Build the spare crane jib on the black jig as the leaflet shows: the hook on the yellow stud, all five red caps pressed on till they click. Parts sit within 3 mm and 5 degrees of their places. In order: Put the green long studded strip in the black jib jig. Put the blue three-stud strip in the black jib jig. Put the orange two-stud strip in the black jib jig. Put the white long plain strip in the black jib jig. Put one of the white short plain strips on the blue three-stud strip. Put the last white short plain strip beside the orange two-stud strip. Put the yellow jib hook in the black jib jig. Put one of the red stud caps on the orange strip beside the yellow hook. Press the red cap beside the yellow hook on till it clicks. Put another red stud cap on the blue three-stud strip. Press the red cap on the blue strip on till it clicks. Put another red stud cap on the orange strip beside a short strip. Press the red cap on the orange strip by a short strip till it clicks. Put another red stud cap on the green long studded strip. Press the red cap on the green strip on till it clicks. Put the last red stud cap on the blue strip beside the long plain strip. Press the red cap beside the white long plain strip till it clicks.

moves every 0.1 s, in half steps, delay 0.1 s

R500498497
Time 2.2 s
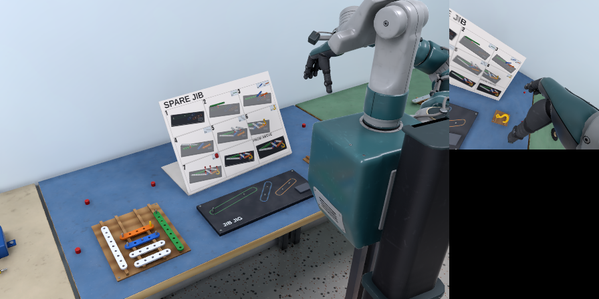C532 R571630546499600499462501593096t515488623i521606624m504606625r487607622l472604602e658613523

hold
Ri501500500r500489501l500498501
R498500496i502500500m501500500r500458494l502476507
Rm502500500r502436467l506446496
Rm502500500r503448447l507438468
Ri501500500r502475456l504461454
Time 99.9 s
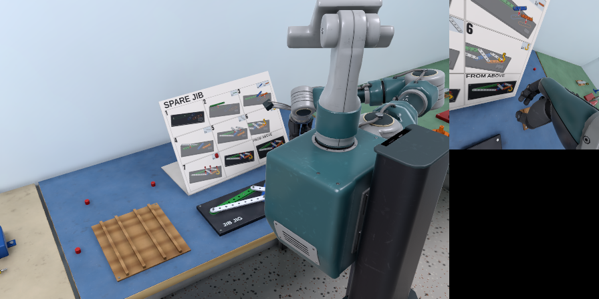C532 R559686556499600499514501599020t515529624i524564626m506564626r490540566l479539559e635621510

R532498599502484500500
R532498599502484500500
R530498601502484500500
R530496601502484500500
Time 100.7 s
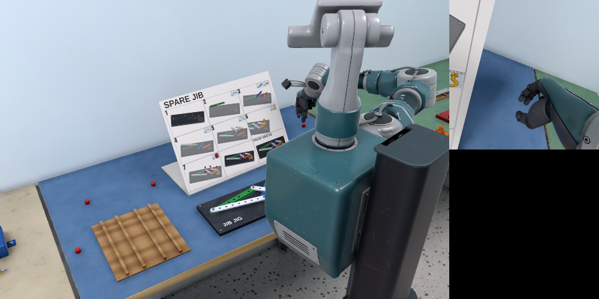C532 R572686600500600499490501600020t515529624i524564626m506564626r490540566l479539559e630621514

R521524569502488500500
R512542544504492500500
R505550518
R500544504
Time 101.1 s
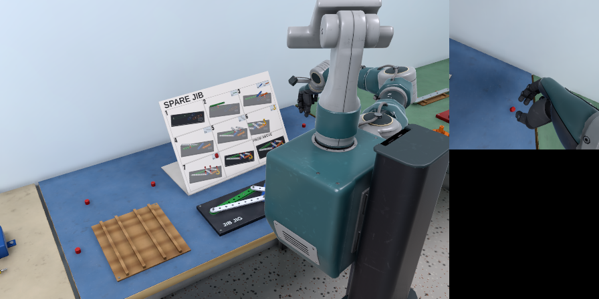C532 R577691616500600500481500598020t515529624i524564626m506564626r490540566l479539559e620623519

R500524496
R498508494500500500500
hold
hold
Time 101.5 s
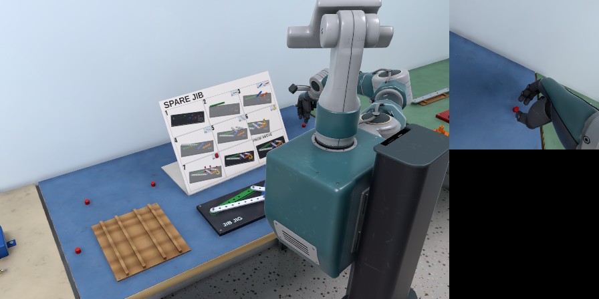C532 R577697617500600500481500598020t515529624i524564626m506564626r490540566l479539559e618625520

hold
hold
hold
R500496494
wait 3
R498510494
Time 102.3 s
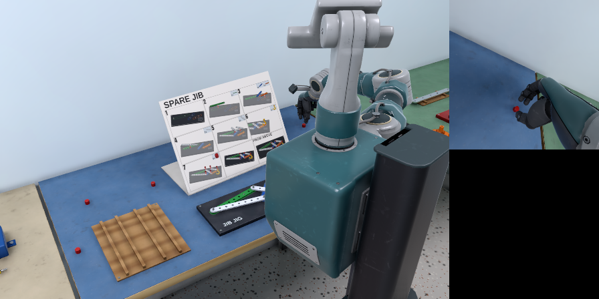C532 R577697616500600500481500598020t515529624i524564626m506564626r490540566l479539559e618625520

R496522492
R498526492
R500520494
R500510496
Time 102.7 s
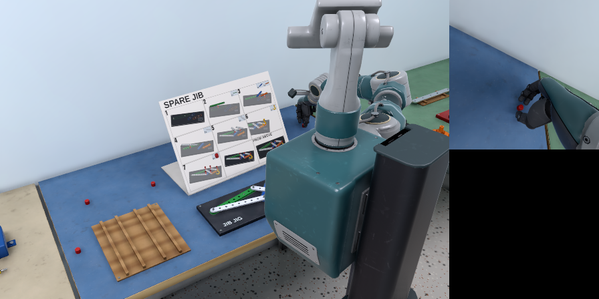C532 R576702616500600500481500598020t515529624i524564626m506564626r490540566l479539559e617626521

hold
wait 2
Rt500505500i500494500m500494500
hold
Rt500505500i500494500m500494500
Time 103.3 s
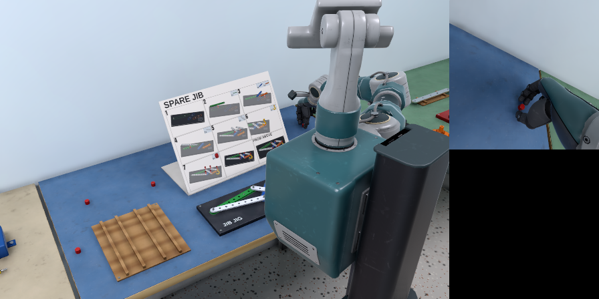C532 R576703616500600500481500598019t515530624i524563626m506563626r490540566l479539559e617627521

Rt500505500i500493500m500494500
Ri500494500m500494500
Rt500499500i500493499m500499499
Rt500505499i499498499m500497498r500500499
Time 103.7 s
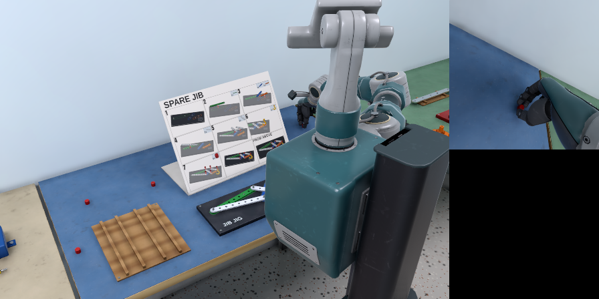C532 R576703616500600500481500598007t515534625i524555626m506557627r490540566l479539559e617627521

Rt500507498r500500497l500500498
Rt500507498i499501500
Rt500507498i500499499m500496499r500500497l501500497
Ri500497499r500501498
